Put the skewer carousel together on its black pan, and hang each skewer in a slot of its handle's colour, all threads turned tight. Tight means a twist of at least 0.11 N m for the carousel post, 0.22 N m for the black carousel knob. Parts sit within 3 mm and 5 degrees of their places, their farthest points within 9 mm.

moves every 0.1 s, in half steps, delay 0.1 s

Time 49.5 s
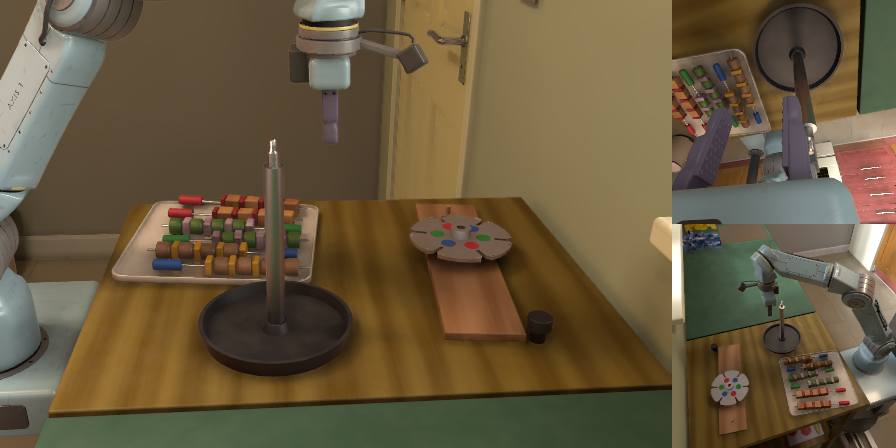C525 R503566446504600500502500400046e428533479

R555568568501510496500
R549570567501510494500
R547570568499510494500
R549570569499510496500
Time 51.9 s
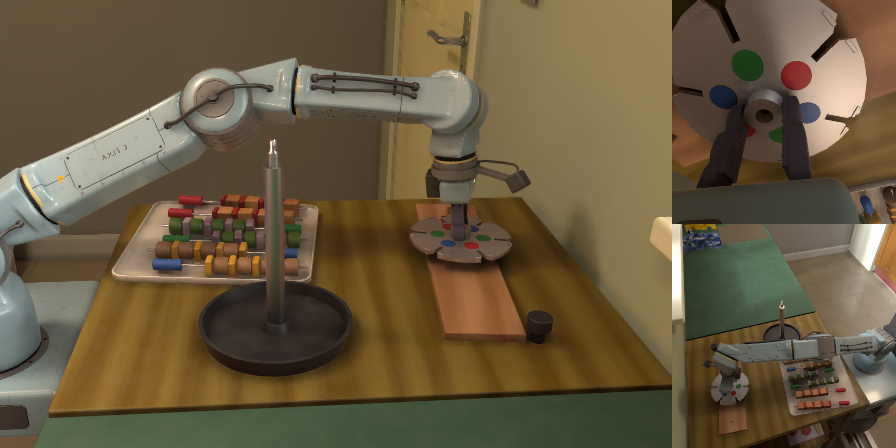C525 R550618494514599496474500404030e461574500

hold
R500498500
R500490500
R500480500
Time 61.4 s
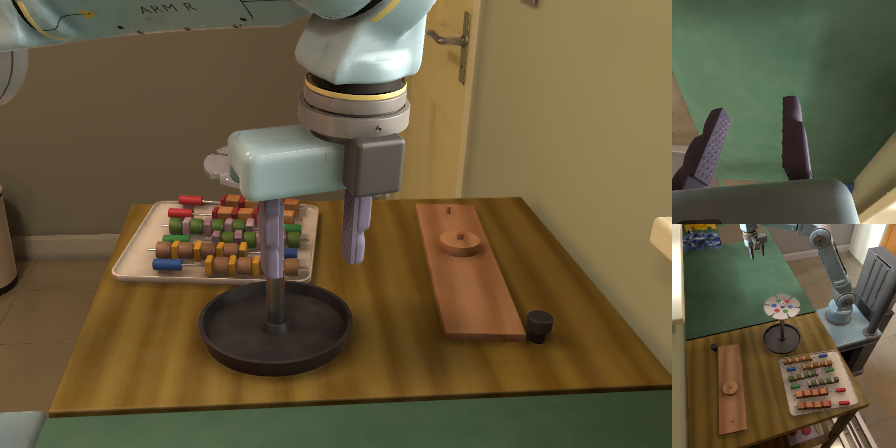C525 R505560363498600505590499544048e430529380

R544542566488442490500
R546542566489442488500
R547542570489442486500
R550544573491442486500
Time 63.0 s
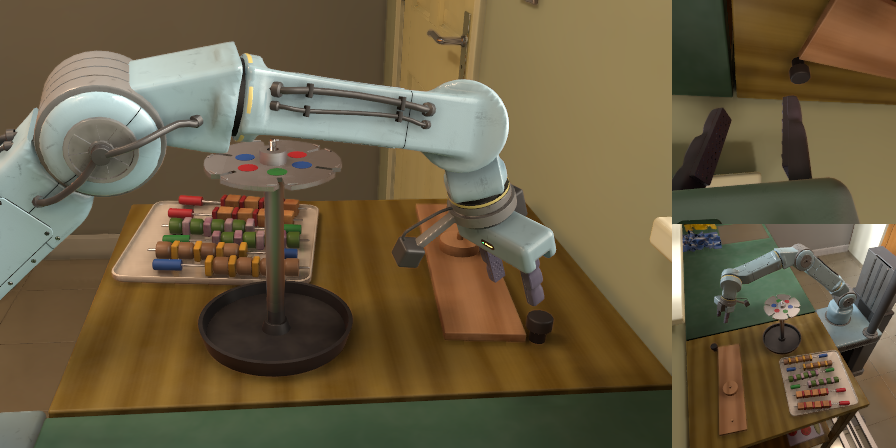C525 R551599427533591523443500582048e454546394

R540542553512450489500
R534540546512450491500
R530540535512452491500
R523538530513454493500
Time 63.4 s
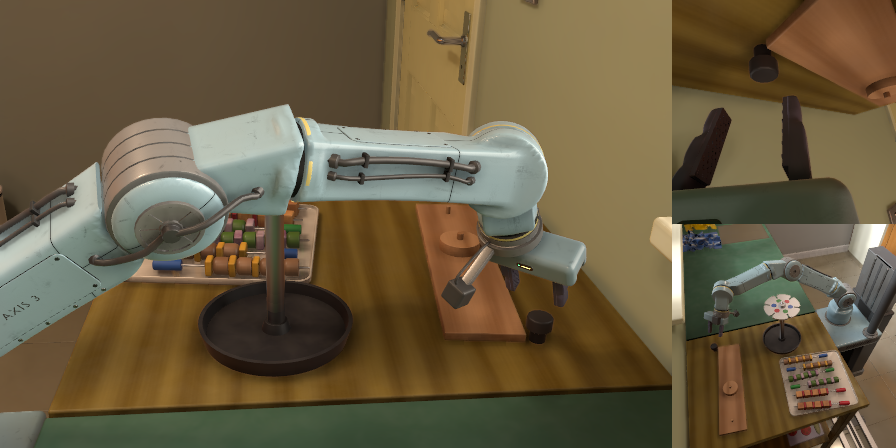C525 R559608438527587542416500555048e466560392

R514530520511464496500
R508522509507474496500
R502510502504486497500
R500504500502496500500
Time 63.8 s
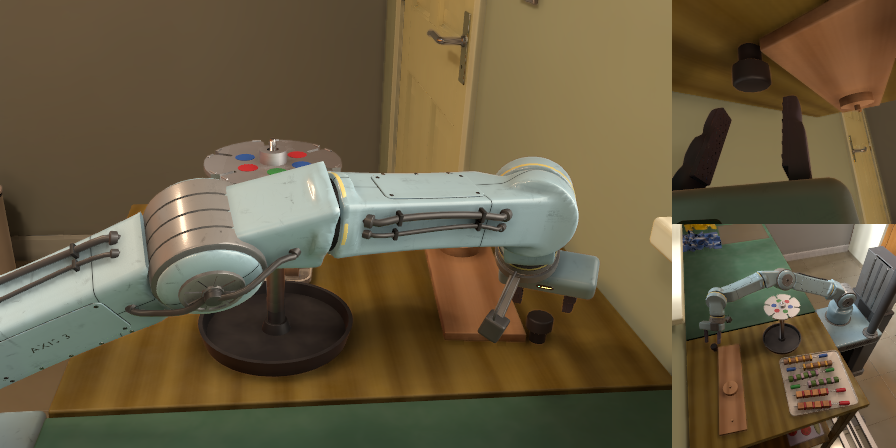C525 R561614442518583553405500532048e474574392

hold
R500500500
R502504500
R506524501
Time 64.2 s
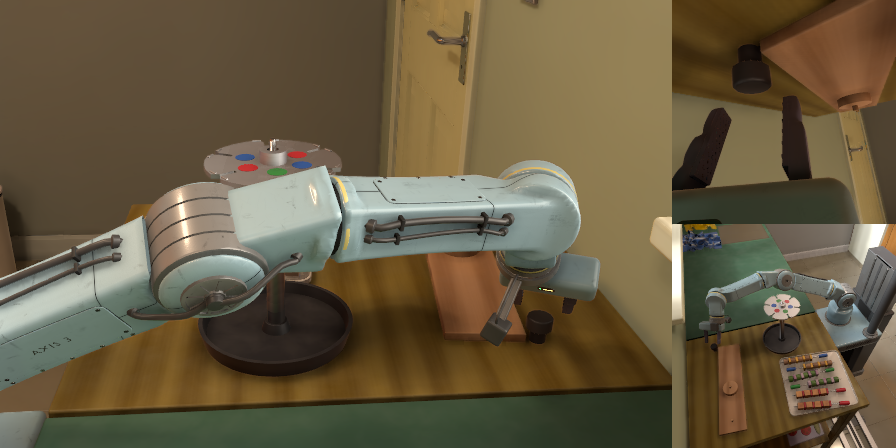C525 R562614442518582554405500532048e474574392

R511542502
R509540504
R505526503500500500484
R502512502
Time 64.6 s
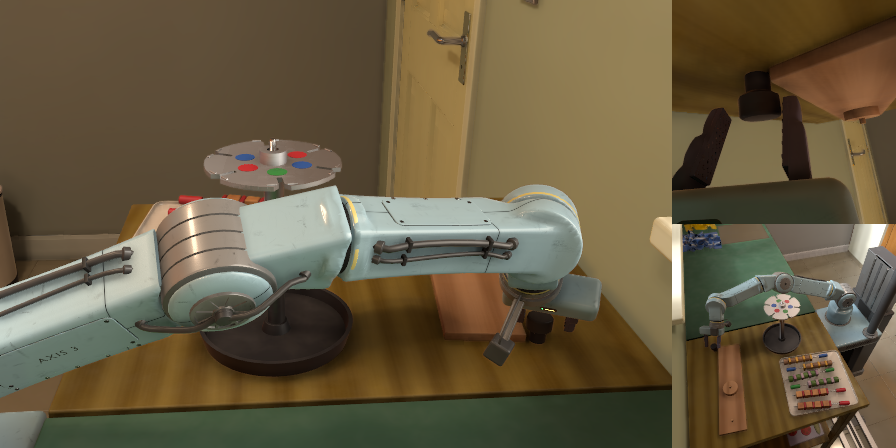C525 R563622442518582554405500532048e476578392

R504506499
R504500499
hold
hold
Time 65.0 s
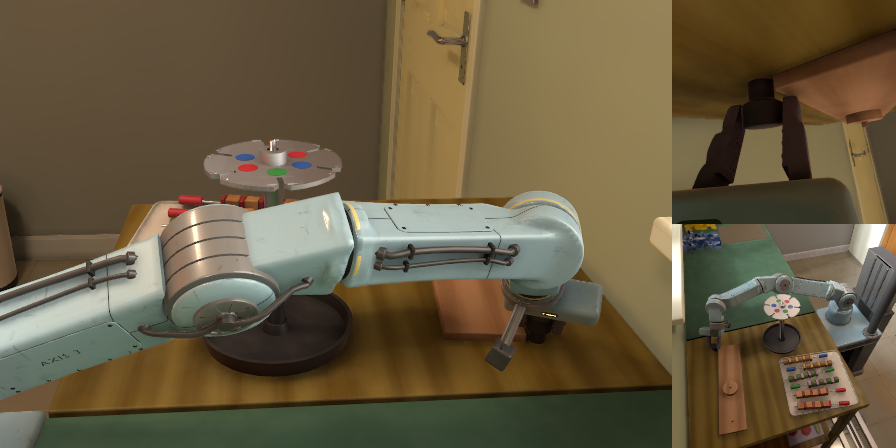C525 R564623442518583554405500532032e476580393

R498498500500500500490
R500498500500500500490
R500500500500500500490
R500500500
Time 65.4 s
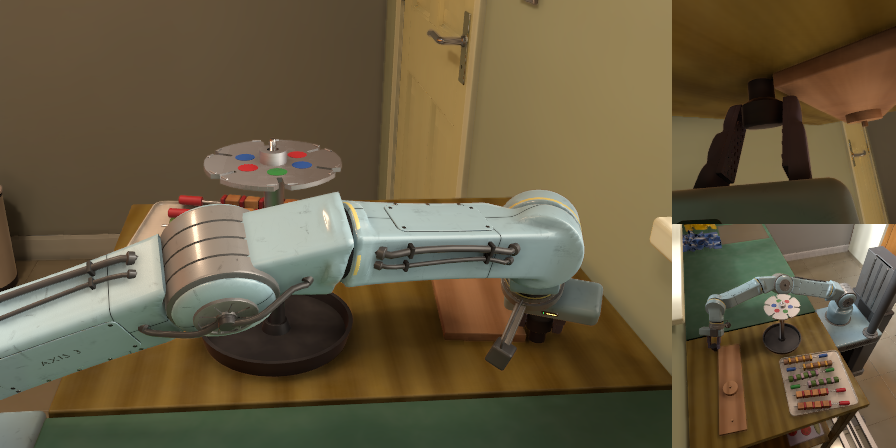C525 R564623442518583554405500532031e476580393

hold
hold
hold
R500490500
R500480500
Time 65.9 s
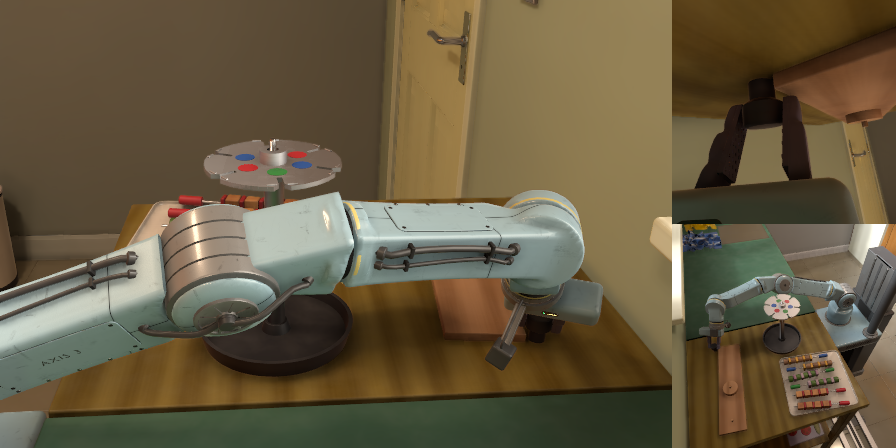C525 R564623442518583554405500532031e476580393

R500468500
R496460499500498500500
R471454496500490500500
R443450491500480500500
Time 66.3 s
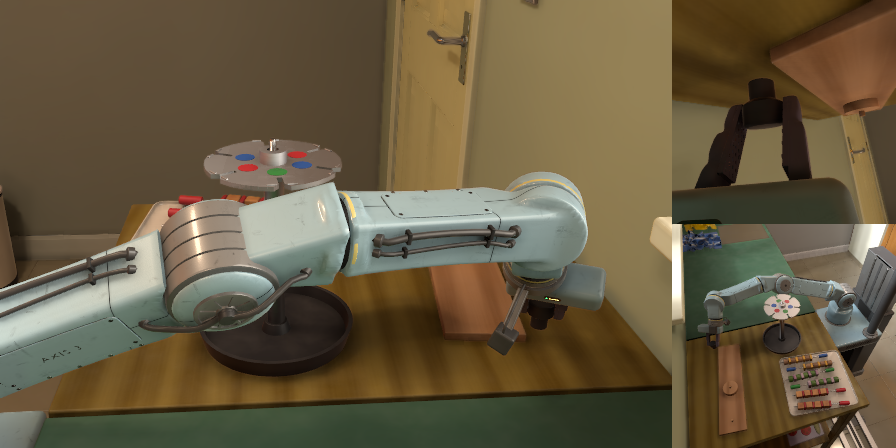C525 R564616442518583554405500531031e476579394

R424442487500478500500
R418438487500480500500
R413430485500482500500
R417428485500482500500
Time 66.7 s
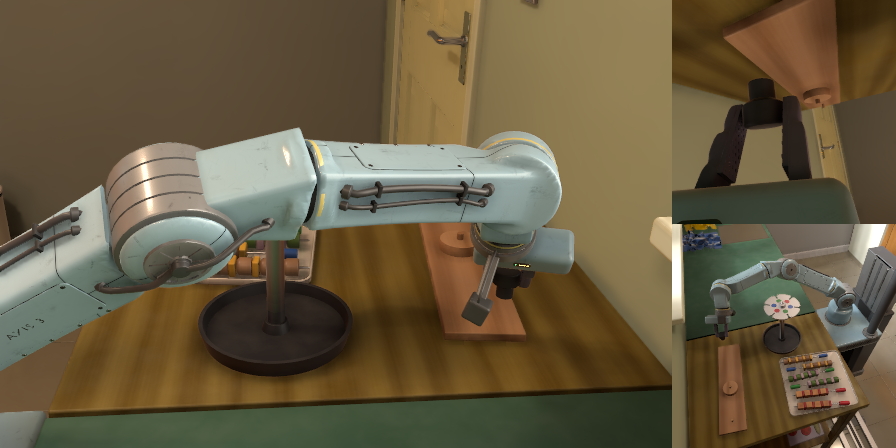C525 R549604440510583556402500517031e467561385

R421424486500482500500
R426420487500484502500
R426416487500484502500
R430414488500484500500
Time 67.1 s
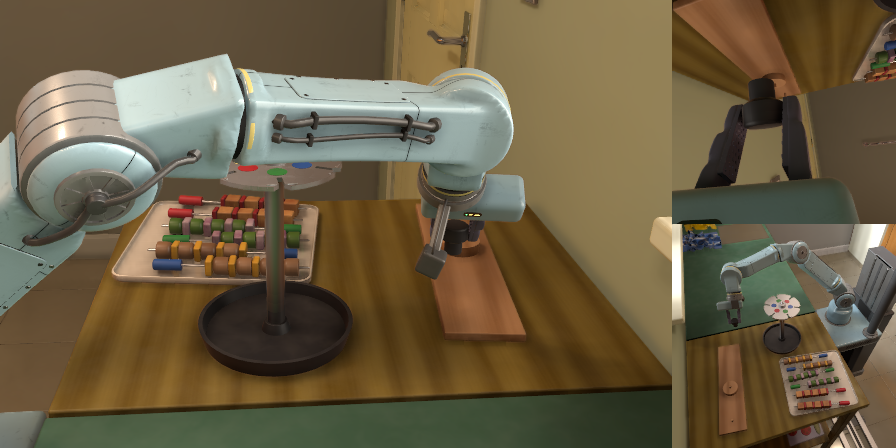C525 R531588437503583556400500505031e454546379

R433412492500482500500
R431412494500480502500
R430416498500480502500
R427420503500478502500
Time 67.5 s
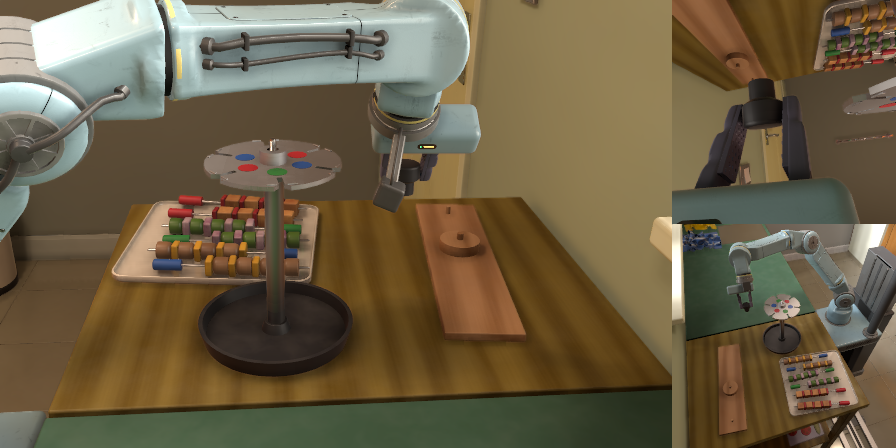C525 R516569435496583556400500492031e442537378

R414430510500476500500
R407446515500474500500
R398472521500470502500
R403498524500468502500
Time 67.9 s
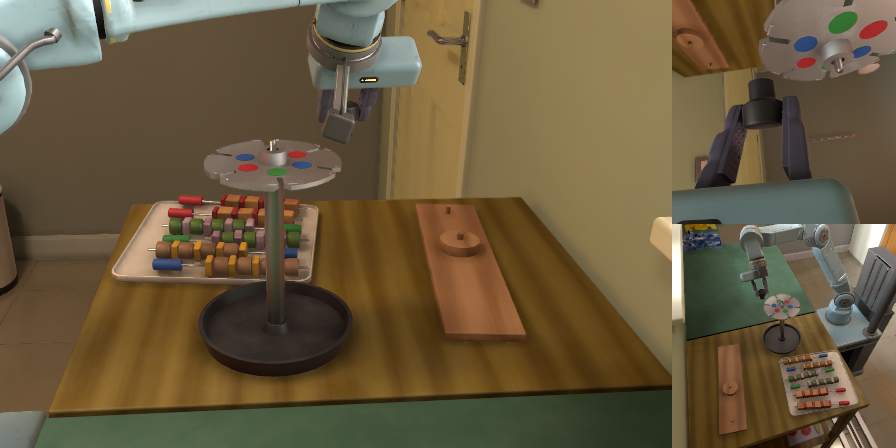C525 R497554436486583554403500474031e431530378

R428512517500474500500
R457516509502480500500e482492493
R482512504502488502500
hold
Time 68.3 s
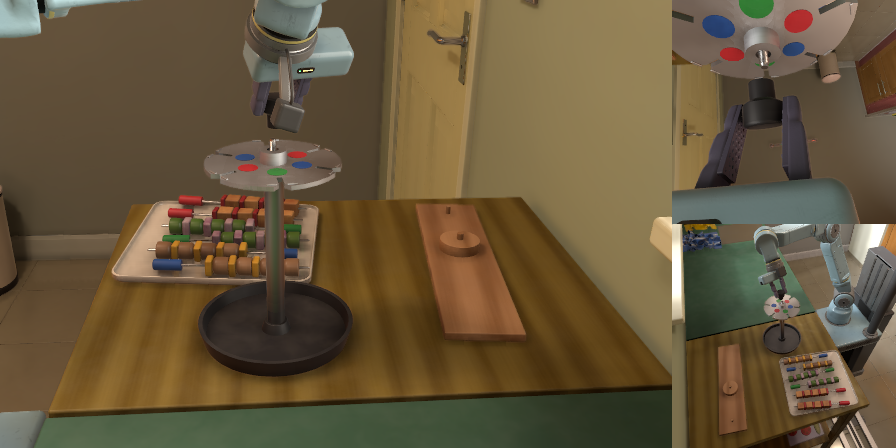C525 R481556440475583551410500456031e422525378

hold
hold
R502508500
R502516500
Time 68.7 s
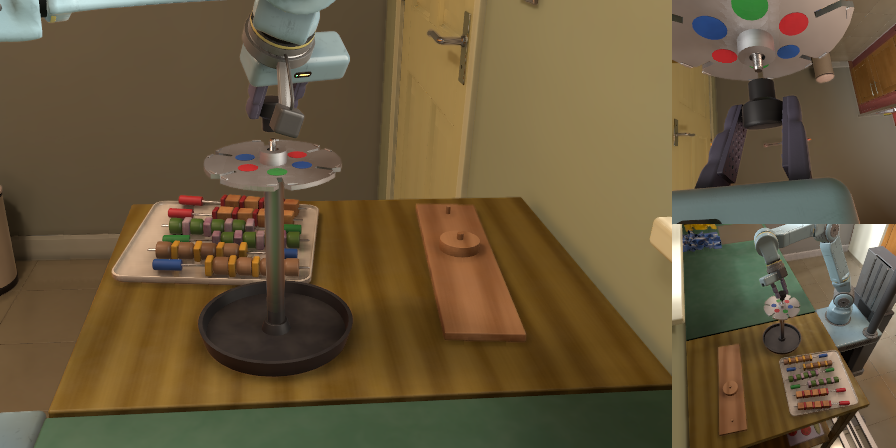C525 R481556440474582551411500454031e422525378

R502518500
R502516500
R500508500
hold
